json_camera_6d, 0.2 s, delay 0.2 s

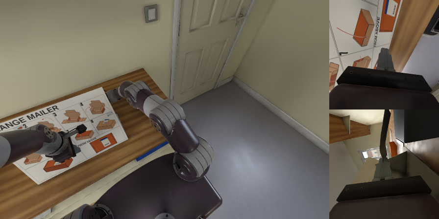R -445 -3 668, -87 40 -30, -2 58 81, 0. L -375 174 550, -11 43 90, 51 80 -32, 0. Base. Head -32 54. Camera 666, 0 -58 -81
{"right": {"position": [-0.445, -0.003, 0.668], "rotation": [-0.496, -0.711, 0.498, -0.016, 0.581, 0.814], "gripper": 0.000}, "left": {"position": [-0.375, 0.174, 0.550], "rotation": [0.852, -0.423, 0.309, 0.512, 0.797, -0.321], "gripper": 0.000}, "base": [0.000, 0.000, 0.000], "head": [-0.551, 0.951]}

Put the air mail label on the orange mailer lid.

{"right": {"position": [-0.418, -0.039, 0.670], "rotation": [-0.500, -0.709, 0.497, -0.015, 0.581, 0.813], "gripper": 0.000}, "left": {"position": [-0.374, 0.174, 0.550], "rotation": [0.852, -0.422, 0.309, 0.512, 0.797, -0.321], "gripper": 0.000}, "base": [0.000, 0.000, 0.000], "head": [-0.549, 0.951]}
